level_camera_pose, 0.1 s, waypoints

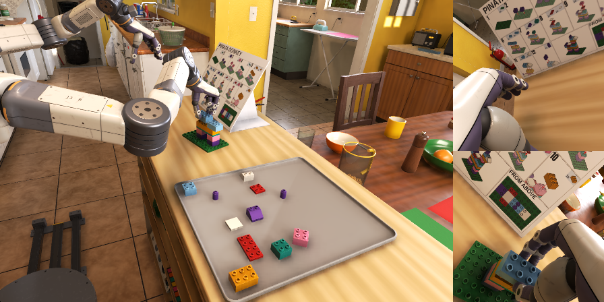R -61 390 937, 0 100 1, 76 -1 66, 27, tips 14 25 124, 24 67 125, 6 66 126, -10 43 56, -22 42 51. L -291 247 1106, 0 100 0, -69 0 -72, 96, tips 15 12 123, 21 -106 124, 4 -106 125, -13 -107 122, -28 -104 102. Camera 495, 2 50 87, 100 -4 0
R485598484500600501576499566027t500500500i500500500m500500500r500500500l500500500 L427562526500600500431500428096t500500500i500500500m500500500r500500500l500500500

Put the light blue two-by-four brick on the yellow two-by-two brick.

R485598484500600501576499565013t501515496i499493498m500493498r501500500
